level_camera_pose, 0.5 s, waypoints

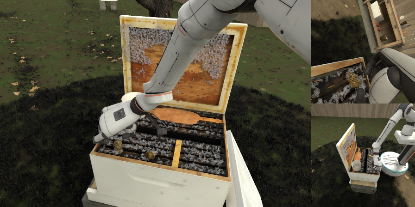R -142 558 589, -16 90 40, -93 0 -37, 27, tips 24 33 155, 23 101 157, 9 62 106, -14 57 94, -31 55 85. Camera 1220, 1 55 84, 100 -2 0
R464640397484590540407500463027t500500500i500500500m500500500r500500500l500500500

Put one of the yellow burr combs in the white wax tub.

R465646397484590541407500463027r499500500l501500499
